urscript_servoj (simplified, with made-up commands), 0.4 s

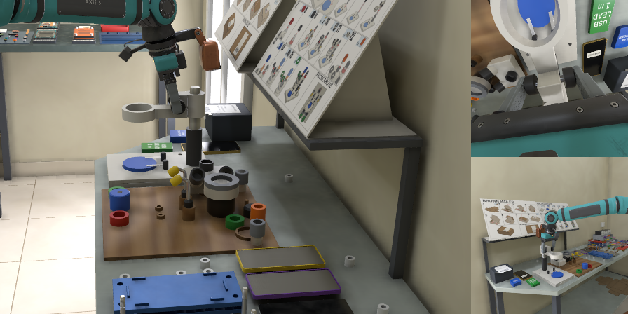R joints -21 5 93 -8 72 41, 718 216 174, 21 -7 -97, 32 95 1, 78. Camera 51 -1216 637, 47 81 -35, 87 -49 4
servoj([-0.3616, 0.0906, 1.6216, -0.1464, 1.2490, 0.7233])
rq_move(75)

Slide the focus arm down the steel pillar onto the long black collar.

servoj([-0.3620, 0.0943, 1.6731, -0.1493, 1.1954, 0.7319])
rq_move(98)
